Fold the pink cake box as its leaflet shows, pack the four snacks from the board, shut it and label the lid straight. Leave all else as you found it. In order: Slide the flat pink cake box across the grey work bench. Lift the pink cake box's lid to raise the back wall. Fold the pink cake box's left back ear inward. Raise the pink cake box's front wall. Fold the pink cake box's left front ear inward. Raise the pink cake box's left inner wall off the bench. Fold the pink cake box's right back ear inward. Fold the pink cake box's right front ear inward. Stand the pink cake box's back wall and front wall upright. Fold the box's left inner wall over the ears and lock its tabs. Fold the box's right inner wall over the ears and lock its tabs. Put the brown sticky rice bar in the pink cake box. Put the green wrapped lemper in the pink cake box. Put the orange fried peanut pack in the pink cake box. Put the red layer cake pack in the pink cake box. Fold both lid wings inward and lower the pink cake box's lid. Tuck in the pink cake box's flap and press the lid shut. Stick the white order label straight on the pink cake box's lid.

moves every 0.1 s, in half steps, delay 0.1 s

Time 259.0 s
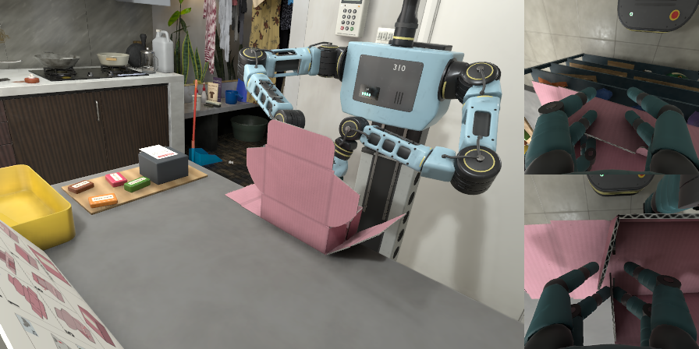C524 R526618481497599490571495430032t519476631i519524631m481507626r481493627e499536552 L555617489468595507575529441041t519528631i519472631m481471631r481528631e634572441

hold
Lm500502500
Rt500508500i500493500
Rt500516498i500487497
Rt500517496i500487496 L501502498
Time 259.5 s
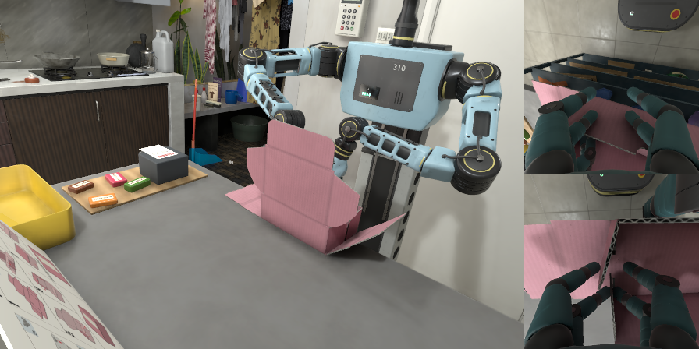C524 R526618481497599490571495430025t519480631i519521631m481507626r481493627e499536552 L555617489468594507575530441041t519528631i519472631m481472631r481528631e634572441

Rt500517495i500487495
Rt500516494i500487494
Rt500514495i500488494
Rt500516493i500488494
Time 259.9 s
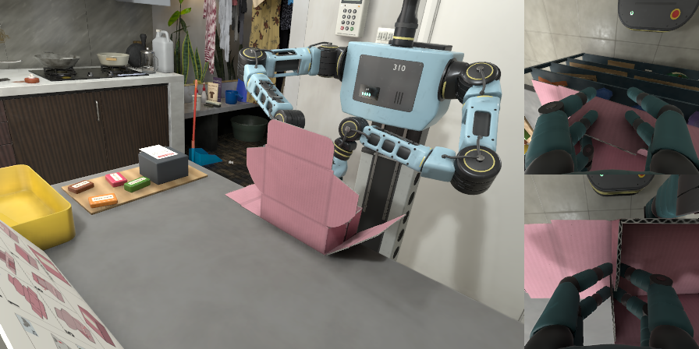C524 R526618481497599490571495430000t519496628i519511628m481507626r481493627e499536552 L555617489468594507575530441041t519528631i519472631m481472631r481528631e634572441

Rt499517491i500487494
hold
hold
hold
